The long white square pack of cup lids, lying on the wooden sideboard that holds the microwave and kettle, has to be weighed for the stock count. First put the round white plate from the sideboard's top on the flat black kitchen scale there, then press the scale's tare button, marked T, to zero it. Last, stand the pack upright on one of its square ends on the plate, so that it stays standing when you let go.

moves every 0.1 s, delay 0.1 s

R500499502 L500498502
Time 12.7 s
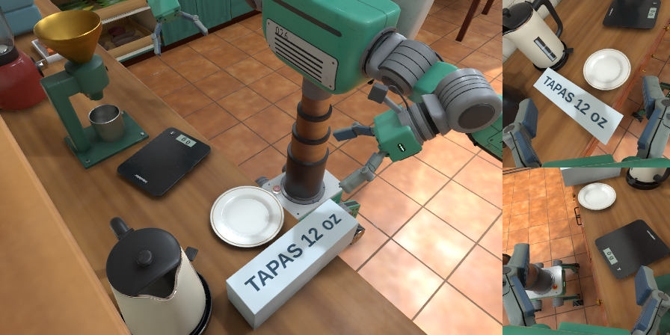C548 R455620467542562434409524465116e441566585 L540617360422563501508508599116e652631366

R501498500
R501497495498501499500
R503494485496503496500
R504491475495506494500
R505489465494508491500
R506488456492510489500e488501468
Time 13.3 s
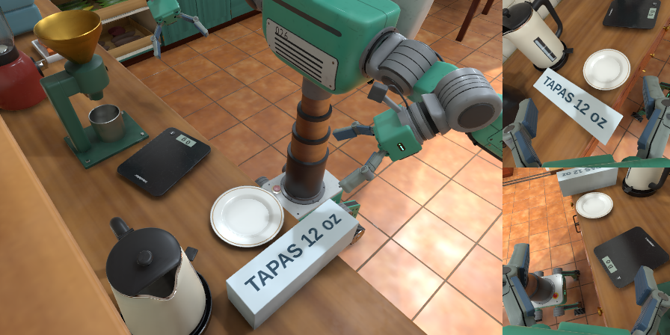C548 R456618460542557429409527468116e439566581 L540617360422563501508508599116e652631366

R505489449491513486500e486504462
R505491444492516484500
R505496441494519482500
R505502442496521480500
R506510445500522479500
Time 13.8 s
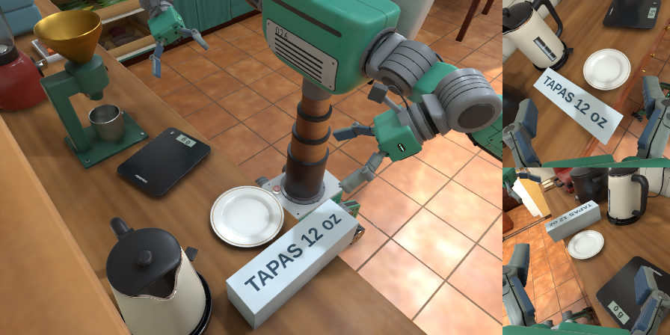C548 R459614432534538414413548486116e432568559 L540617360422563501508508599116e652631366

R509520450504523478500e485531445
R513530457508523477500e485540447
R517539467513521478500e489545449
R523542477517518479500e494545452
R529544486519515480500e498544456 L501498502
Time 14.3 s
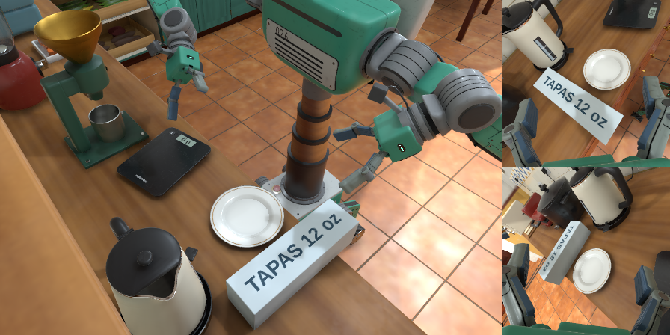C548 R465627406513540409441577525116e426584531 L540617360422563501508508599116e652631366

R533542495520512482500e502541460
R534537502520509484500e505538465
R533530506518506486500e505533473
R529523508515503489500e506527478
R523516508512501492500e505520484
